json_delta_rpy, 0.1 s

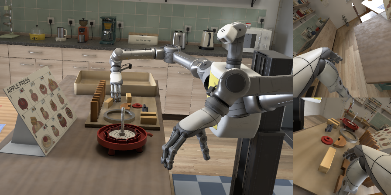R 554 -472 36, -10 3 -99, 6 100 3, 104, tips 8 -17 129, 25 119 131, 7 120 132, -11 120 128. L 342 575 212, 0 0 -100, -94 -34 0, 104, tips 9 10 133, 25 -112 135, 6 -113 135, -11 -113 131. Camera 507 1340 625, -6 -95 -31, -100 4 6

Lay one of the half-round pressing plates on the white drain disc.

{"right": {"thumb": {"thumb_x": 0.7, "thumb_y": 7.3, "thumb_z": 3.0}, "index": {"index_x": 0.0, "index_y": -7.2, "index_z": 3.1}, "middle": {"middle_x": 0.0, "middle_y": -8.2, "middle_z": 3.0}}}
